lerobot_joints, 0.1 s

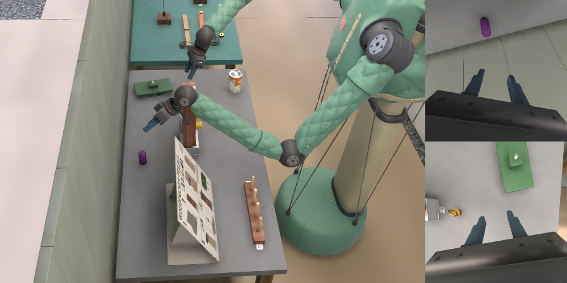R joints 60 49 -78 108 52 -70 48, 778 -213 144, 36 9 -93, 23 -97 0, 46. L joints 31 9 -10 95 5 -80 -15, 954 235 231, 70 2 -72, 31 90 32, 49. Torso joints 850. Camera 856 1574 1527, -8 -69 -72, -100 8 4
{"right_j1.pos": 60.0, "right_j2.pos": 49.5, "right_j3.pos": -78.2, "right_j4.pos": 108.1, "right_j5.pos": 52.0, "right_j6.pos": -69.8, "right_j7.pos": 47.9, "right_grip.pos": 42, "left_j1.pos": 30.7, "left_j2.pos": 8.7, "left_j3.pos": -9.8, "left_j4.pos": 94.9, "left_j5.pos": 5.2, "left_j6.pos": -79.8, "left_j7.pos": -15.4, "left_grip.pos": 45, "t1.pos": 850.4}

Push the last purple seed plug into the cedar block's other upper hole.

{"right_j1.pos": 60.0, "right_j2.pos": 49.5, "right_j3.pos": -78.2, "right_j4.pos": 108.1, "right_j5.pos": 52.0, "right_j6.pos": -69.8, "right_j7.pos": 47.9, "right_grip.pos": 42, "left_j1.pos": 31.6, "left_j2.pos": 6.6, "left_j3.pos": -7.9, "left_j4.pos": 89.2, "left_j5.pos": 7.1, "left_j6.pos": -83.1, "left_j7.pos": -12.7, "left_grip.pos": 45, "t1.pos": 850.4}
